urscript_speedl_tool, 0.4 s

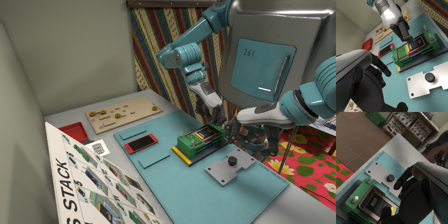R 134 331 486, 2 100 6, 56 3 -83, 25, tips 17 19 107, 16 75 107, 6 43 74. L 190 292 318, 0 100 0, 82 0 -57, 40, tips 15 -9 116, 15 -84 117, 6 -44 74. Base. Camera 443, 0 52 86, 100 0 0

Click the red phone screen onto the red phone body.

speedl(in_tool([0.003, -0.001, -0.032, 0.00, 0.00, 0.00]), a=5) # right
rq_move(186) # right
set_thumb([0.000, 0.000, 0.000]) # right
set_index([0.000, 0.000, 0.000]) # right
set_middle([0.000, 0.000, 0.000]) # right
speedl(in_tool([0.000, 0.000, 0.000, 0.00, 0.00, 0.00]), a=5) # left
rq_move(149) # left
set_thumb([0.000, 0.000, 0.000]) # left
set_index([0.000, 0.000, 0.000]) # left
set_middle([0.000, 0.000, 0.000]) # left
set_base([0.000, 0.000, 0.000])
